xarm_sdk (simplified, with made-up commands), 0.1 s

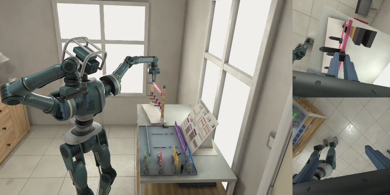R 333 -338 509, 1 0 -100, 0 -100 0, 110. L 98 799 308, 1 1 -100, 72 69 1, 12. Base. Camera 1034 -897 933, -47 79 -38, 85 52 3
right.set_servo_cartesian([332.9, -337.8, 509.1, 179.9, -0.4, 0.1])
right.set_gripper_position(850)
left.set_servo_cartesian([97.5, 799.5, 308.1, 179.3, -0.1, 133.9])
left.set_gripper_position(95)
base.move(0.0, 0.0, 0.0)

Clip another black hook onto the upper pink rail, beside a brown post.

right.set_servo_cartesian([332.9, -337.6, 509.2, 179.9, -0.4, 0.1])
left.set_servo_cartesian([97.5, 799.6, 307.1, 179.8, 0.1, 134.0])
left.set_gripper_position(180)
